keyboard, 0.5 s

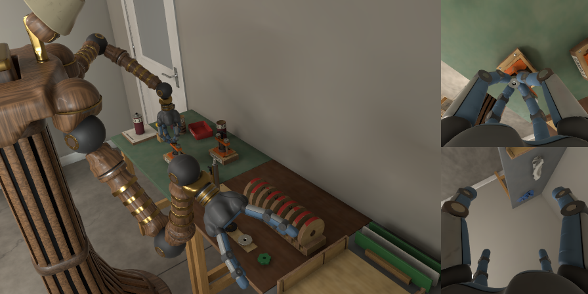R 55 700 670, 66 57 -49, 55 -81 -21, 195, tips 0 -110 179, 109 0 179, 0 109 179, -109 0 179. L -337 1003 1815, 0 100 0, 79 0 61, 20, tips 0 20 177, 20 -5 177, -5 -19 177, -18 5 177. Base. Camera 1131, -4 51 86, 100 7 0

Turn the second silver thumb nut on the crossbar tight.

L> d1 r8 q17 z4 thumb 1 23 13 index 33 -16 23 middle -13 -34 23 ring -32 16 21
